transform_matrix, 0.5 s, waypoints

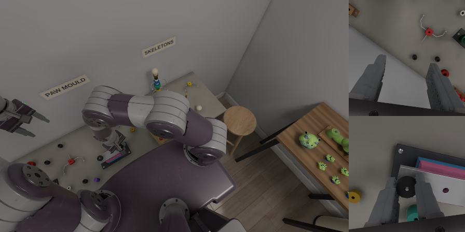R 332 99 76, 0 0 -100, -41 91 0, 26. L 466 299 338, 1 -1 -100, -48 88 -1, 58. Base. Camera -5 -31 888, 37 -24 -90, -53 -85 0
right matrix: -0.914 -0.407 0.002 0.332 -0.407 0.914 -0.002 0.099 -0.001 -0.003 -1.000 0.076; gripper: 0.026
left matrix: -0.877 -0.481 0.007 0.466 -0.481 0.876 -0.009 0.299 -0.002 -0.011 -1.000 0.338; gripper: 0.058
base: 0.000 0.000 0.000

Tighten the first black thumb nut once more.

right matrix: -0.854 0.520 -0.002 0.332 0.520 0.854 -0.005 0.099 -0.001 -0.005 -1.000 0.076; gripper: 0.000
left matrix: -0.877 -0.481 0.013 0.467 -0.481 0.877 -0.005 0.299 -0.009 -0.011 -1.000 0.338
